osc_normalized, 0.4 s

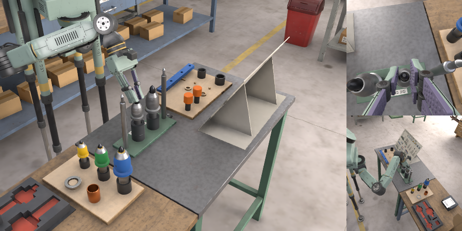R 730 -23 990, 54 8 -84, 13 -99 -1, 19. Base. Camera 1595 -534 1633, -64 49 -59, 60 80 2

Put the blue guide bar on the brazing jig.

[-0.009, -0.002, 0.051, 0.000, 0.000, 0.000, 0.60, 0.000, 0.000, 0.000]
